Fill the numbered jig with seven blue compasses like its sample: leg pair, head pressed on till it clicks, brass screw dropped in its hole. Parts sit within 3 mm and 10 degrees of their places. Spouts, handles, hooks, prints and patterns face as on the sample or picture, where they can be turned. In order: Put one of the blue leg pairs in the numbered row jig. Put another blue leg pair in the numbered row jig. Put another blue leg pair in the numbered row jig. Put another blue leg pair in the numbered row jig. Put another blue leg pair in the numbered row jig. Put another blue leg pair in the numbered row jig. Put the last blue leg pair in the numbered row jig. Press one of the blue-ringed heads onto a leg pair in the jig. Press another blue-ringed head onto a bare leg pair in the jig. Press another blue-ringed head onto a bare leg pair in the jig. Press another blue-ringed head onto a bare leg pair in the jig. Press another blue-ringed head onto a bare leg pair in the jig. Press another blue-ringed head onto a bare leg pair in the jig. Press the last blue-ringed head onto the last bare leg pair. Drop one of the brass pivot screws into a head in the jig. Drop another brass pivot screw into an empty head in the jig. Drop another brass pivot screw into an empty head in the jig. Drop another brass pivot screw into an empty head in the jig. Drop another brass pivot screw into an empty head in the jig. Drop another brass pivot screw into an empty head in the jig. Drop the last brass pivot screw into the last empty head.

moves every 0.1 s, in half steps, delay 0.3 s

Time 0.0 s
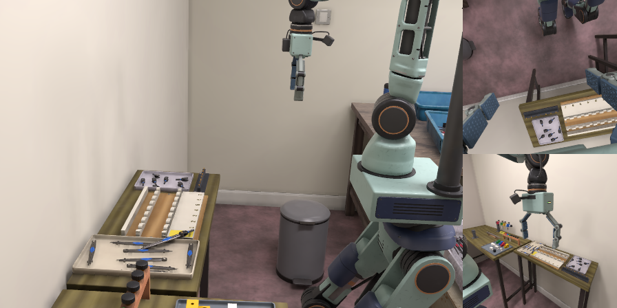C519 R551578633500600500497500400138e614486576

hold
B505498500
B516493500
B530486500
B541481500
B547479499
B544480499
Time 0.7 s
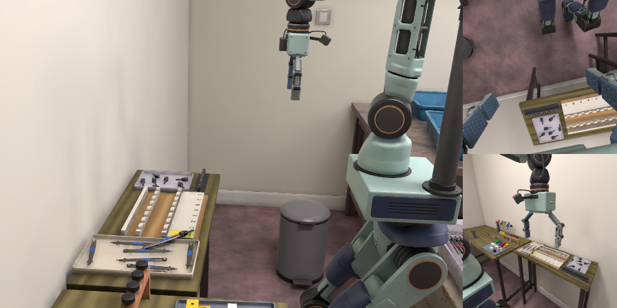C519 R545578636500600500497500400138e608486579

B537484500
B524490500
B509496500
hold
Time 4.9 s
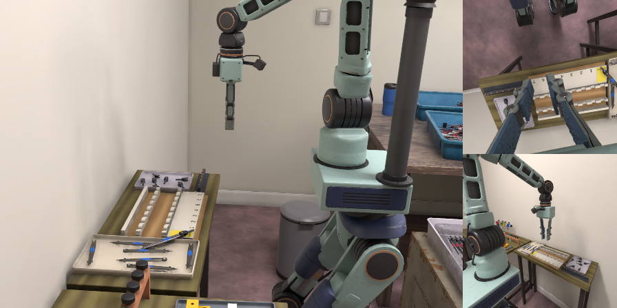C519 R499596604501600501502501400022e572487580

R449530421497498502500e422532602
R449534418500498503500e412534555
R448536409498496501500
R446536403
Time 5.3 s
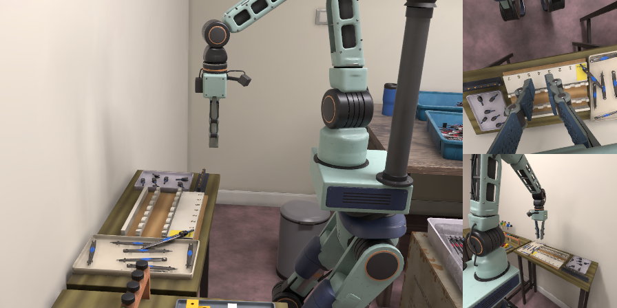C519 R489602587501600500504500400022e560490608

R445538402498498501500
R442538397500496503500e400548473
R441538400e406552464
R442538401497498502500e416554454
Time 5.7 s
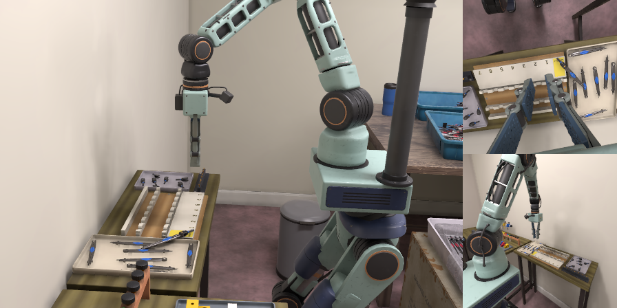C519 R477611567501600500506500400022e537499609

R442542401497496502500e422558445
R443548403500496503500e424564438
R449558411500496503500
R456568424
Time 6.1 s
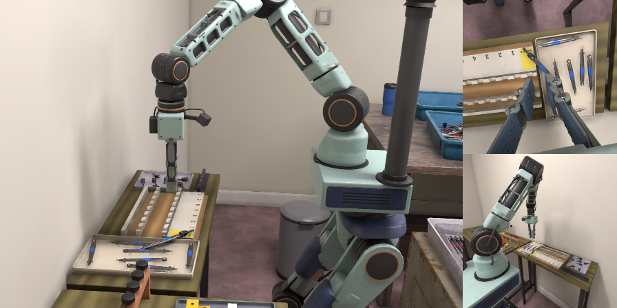C519 R464620545501600500508500400022e516512599

R467566447497498502500
R481554474
R493532493498498504500
R497512500
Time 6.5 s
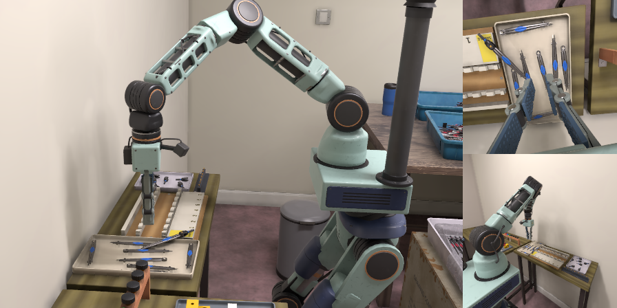C519 R453636525501600501511501401022e503527586

hold
hold
hold
R503516508
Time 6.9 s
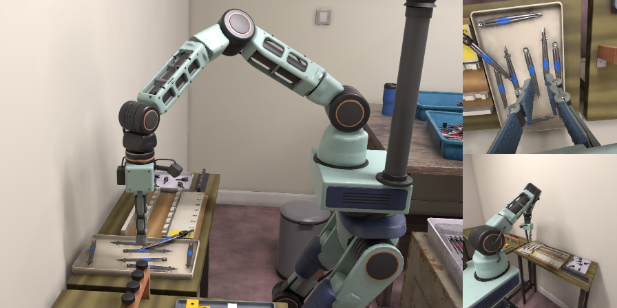C519 R453640524500600500512500401022e502529585

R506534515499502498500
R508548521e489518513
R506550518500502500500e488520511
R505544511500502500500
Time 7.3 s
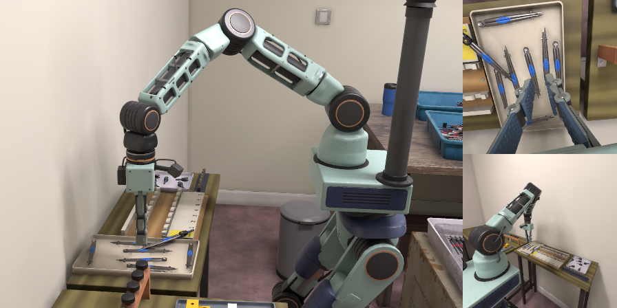C519 R453642526500600500512500401022e501530585

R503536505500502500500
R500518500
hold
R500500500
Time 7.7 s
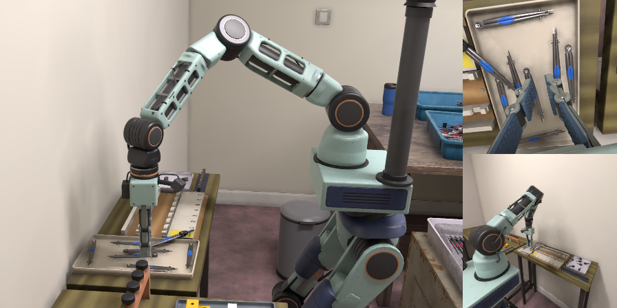C519 R454653529500600500510500400022e499534586

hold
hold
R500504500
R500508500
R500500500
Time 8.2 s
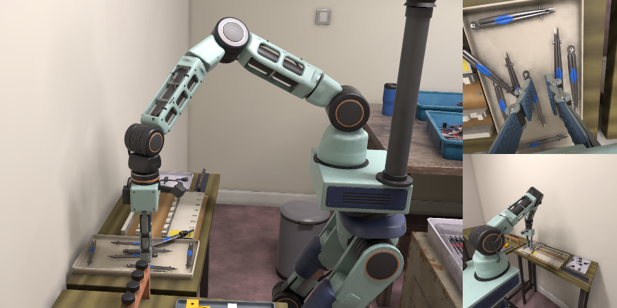C519 R454654529500600500510500400021e499535586

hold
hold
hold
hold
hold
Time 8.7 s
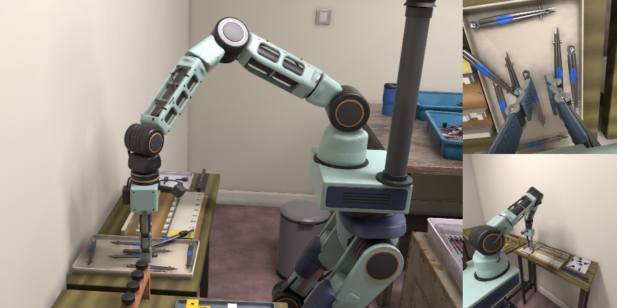C519 R454654529500600500510500400022e499535586

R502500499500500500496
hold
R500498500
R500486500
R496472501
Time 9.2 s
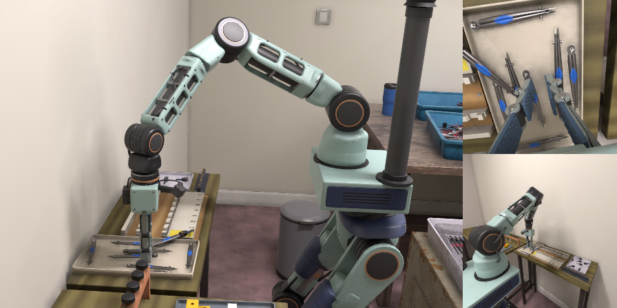C519 R454654529500600500510500400018e499534586

R477464509
R458466517
R463494517500498500500
R474520511
